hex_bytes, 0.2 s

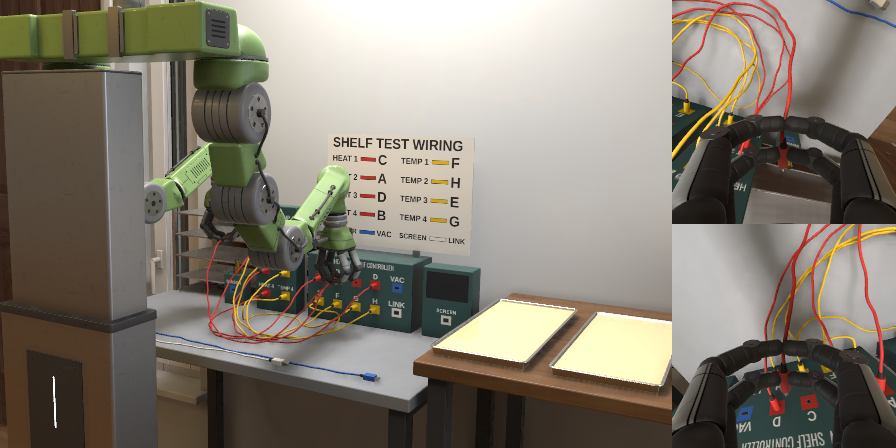R 12 417 1824, 7 100 6, -71 1 70, 0, tips 19 -7 131, 18 6 130, -18 11 129, -18 -11 130. L -296 337 1977, 1 100 9, -98 -1 19, 0, tips 18 8 131, 18 -6 131, -18 -11 130, -18 11 130. Base. Camera 1351, 0 14 99, 100 -1 0

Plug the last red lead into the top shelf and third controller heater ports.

71188E8A37E87E06D7FFF8008008008008008008008008008008008007036747278337E29C5FFF800800800800800800800800800800800800800800800
